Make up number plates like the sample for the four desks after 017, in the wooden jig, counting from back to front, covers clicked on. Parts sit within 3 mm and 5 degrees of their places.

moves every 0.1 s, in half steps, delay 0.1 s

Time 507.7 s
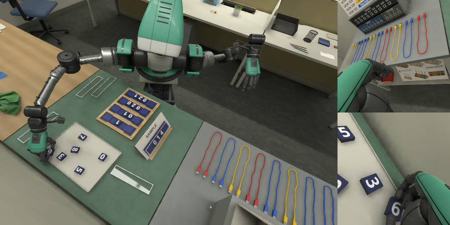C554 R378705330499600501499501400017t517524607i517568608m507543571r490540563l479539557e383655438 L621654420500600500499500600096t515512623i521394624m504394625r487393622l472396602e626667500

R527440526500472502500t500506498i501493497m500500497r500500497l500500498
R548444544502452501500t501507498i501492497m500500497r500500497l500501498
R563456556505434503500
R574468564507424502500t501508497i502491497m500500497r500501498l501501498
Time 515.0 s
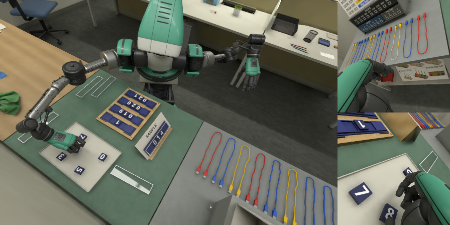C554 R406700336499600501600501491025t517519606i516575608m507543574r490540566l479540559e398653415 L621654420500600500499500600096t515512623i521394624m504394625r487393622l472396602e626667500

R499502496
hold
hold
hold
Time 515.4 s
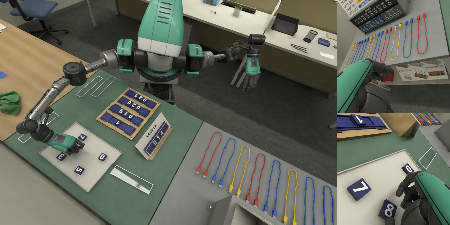C554 R405701335498600500599502490025t517519606i516575608m507543574r490540566l479540559e399653414 L621653420500600500499500600096t515512623i521394624m504394625r487393622l472396602e626667500

hold
hold
R500498498
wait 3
R500516502
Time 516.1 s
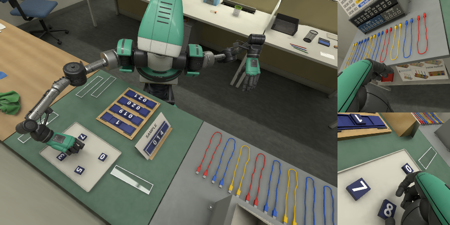C554 R405700335498600500599502490025t517519606i516575608m507543574r490540566l479540559e399653414 L621654420500600500499500600096t515512623i521394624m504394625r487393622l472396602e626667500

R500532502500498500500
R500534502
R500522500
R500510500
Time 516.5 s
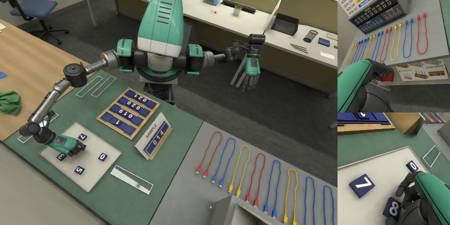C554 R405706335498600500600502491025t517519606i516575608m507543574r490540566l479540559e399655414 L621654420500600500499500600096t515512623i521394624m504394625r487393622l472396602e626667500

hold
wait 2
Rt500505500i500495500
hold
Rt500504500i500495500
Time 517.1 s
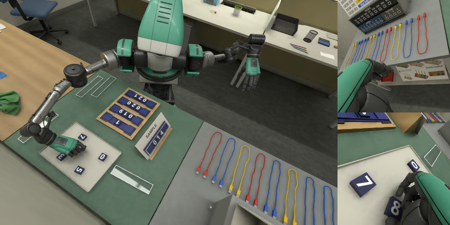C554 R405707335498600500600502491024t517519606i516574608m507543574r490540566l479540559e399656414 L621654420500600500499500600096t515512623i521394624m504394625r487393622l472396602e626667500

Ri500495500
Ri500495500
Rt500499500i500499500
Rt500502499i500498498m500500498r500500498l500500499
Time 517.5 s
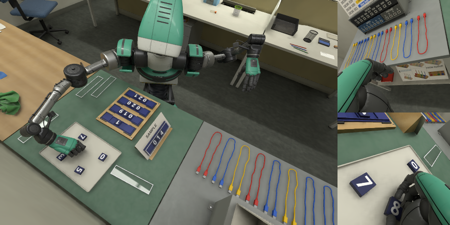C554 R405707335498600500600502491018t517523606i517568608m507543574r490540566l479540559e399656414 L621654420500600500499500600096t515512623i521394624m504394625r487393622l472396602e626667500

Rt500503499m500500497r500500497l500500498
R500484500t501505499i501496499m500500497l500500497
R500456500i501495499m500500497r500500497
R500430502t500504499i501494499m500500497r500500497l500500498
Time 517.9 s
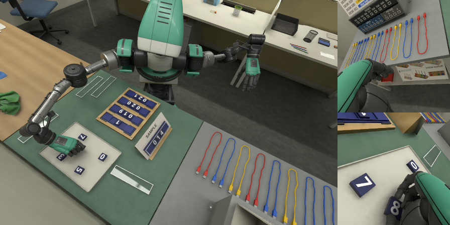C554 R405705335498600500600502491017t517524606i517568608m507543572r490540564l479540557e399656414 L621654420500600500499500600096t515512623i521394624m504394625r487393622l472396602e626667500

R500422502t500506498i501493498m500500497r500500497l500501498
R502438501i501492497m500500497r500500497l501501498e507472496
R502468500t500508497m500500497r500500497l501501498e507482496
Re503492497
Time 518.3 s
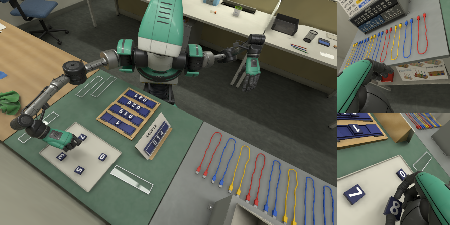C554 R405692335498600500600502490017t517524607i517568608m507543568r490540560l479540554e400651413 L621654420500600500499500600096t515512623i521394624m504394625r487393622l472396602e626667500

Ri501491496m500500497r500501498l500500498
hold
B500501499
Rm500501498r499501498l500501499 B501507490
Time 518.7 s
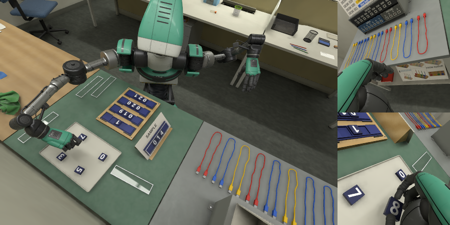C554 R405691335498600500600502490017t517524607i517568608m507543564r490541558l479541552e400650413 L621654420500600500499500600096t515512623i521394624m504394625r487393622l472396602e626667500

B503518473
B506531454
Rm500501500r500502499 B508540441
B509544435
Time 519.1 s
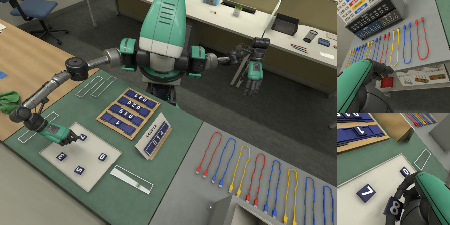C554 R400692343498600500598502482017t517524607i517568608m507544563r490542556l478542551e401650419 L622653409501600500508500600096t515512623i521394624m504394625r487393622l472396602e632667491

B509543437
B507536447
B505524463
hold
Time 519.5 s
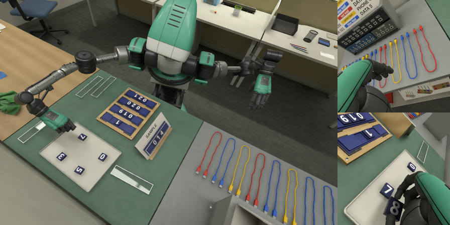C554 R394691358498600501594502466018t517524607i517568608m507545563r490543556l478542551e407650434 L624654387500600500524500597096t515512623i521394624m504394625r487393622l472396602e646667466

hold
hold
hold
hold
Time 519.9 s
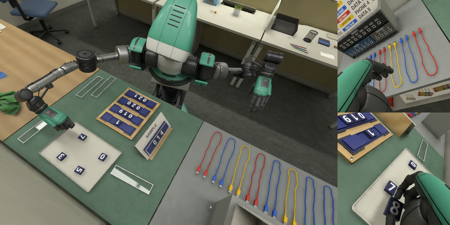C554 R392692360498600501594502465018t517524607i517568608m507545563r490543556l478542551e407650437 L622653385500600500526500597096t515512623i521394624m504394625r487393622l472396602e648667461

hold
hold
hold
hold
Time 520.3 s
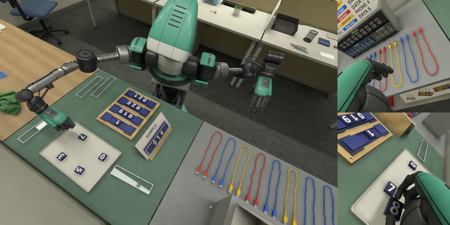C554 R392691359498600501594502465018t517524607i517568608m507545563r490543556l478542551e408650436 L623653385500600500526500597096t515512623i521394624m504394625r487393622l472396602e648667462

hold
R509494504500514500500
R516490506500530502500
R528486514499548502500
R537484516499560502500
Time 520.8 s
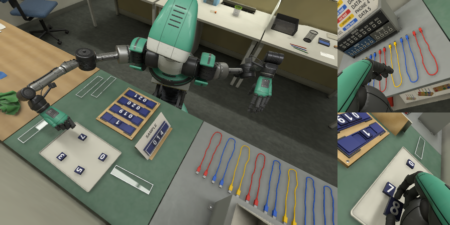C554 R394691360498600501590503456018t517524607i517568608m507545563r490543556l478542551e405649442 L623654385500600500526500597096t515512623i521394624m504394625r487393622l472396602e648667462

R546482519496570501500
R550482518496574501500
R555484521496574501500
R557488521496574501500
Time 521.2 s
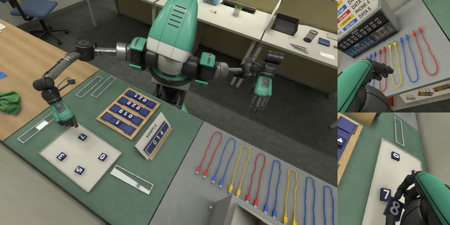C554 R402688363496600501562503421018t517524607i517568608m507545563r490543556l478542551e398650462 L623654385500600500526500597096t515512623i521394624m504394625r487393622l472396602e648667462

R562490524494574500500
R568494524494574500500e497504544
R575496527494574501500e499498523
R583502529494574501500e500492500
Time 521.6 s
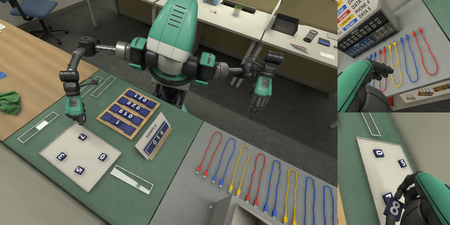C554 R414686367495600499515499401018t517524607i517568608m507545563r490543556l478542551e397652474 L622654385500600500526500597096t515512623i521394624m504394625r487393622l472396602e648667462

R595518534492574502500e501488481
R602530537490568502500e506480457
R593546533491552504500e505480445
R575556527495534503500e506486441
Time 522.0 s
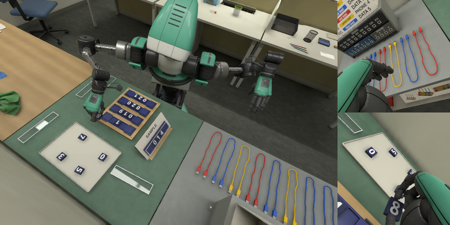C554 R432689374492600495467493406018t517524607i517568608m507545563r490543556l478542551e397650472 L623653385500600500526500597096t515512623i521394624m504394625r487393622l472396602e648666462

R550554518498518500500e507492455
R530542511498510500500
R514522505
hold
